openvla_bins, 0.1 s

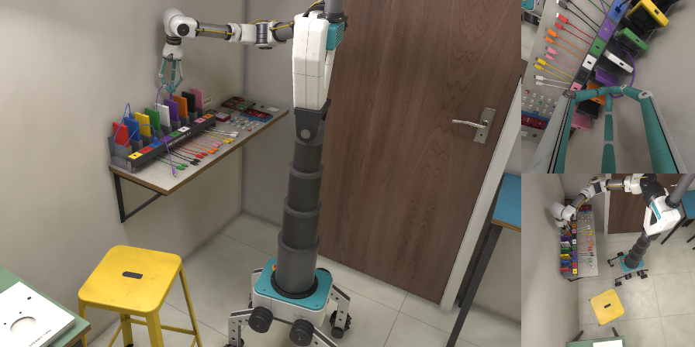R -374 -353 1870, -16 80 58, -86 -40 32, 0, tips 0 -4 201, 4 4 201, -6 5 201. Base. Camera 1737, 4 -85 -52

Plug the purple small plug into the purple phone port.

127 128 129 127 125 126 28 128 128 128 128 128 128 128 128 128 128 128 128
